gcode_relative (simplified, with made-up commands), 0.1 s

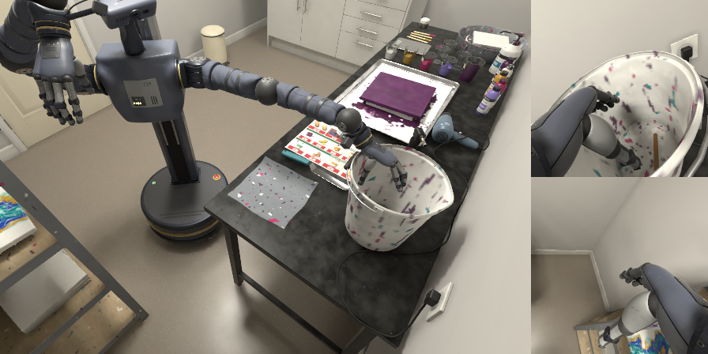R 554 3 502, 0 0 -100, 100 0 0, 96, tips 15 -12 123, 21 106 124, 4 106 125, -13 107 122, -28 104 102. L 646 773 209, 33 8 -94, -50 -83 -25, 96, tips 15 11 123, 21 -103 125, 4 -102 126, -12 -100 123, -28 -102 104. Camera 1177 351 898, -66 8 -75, 12 99 0

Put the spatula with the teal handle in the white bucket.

G4 P0
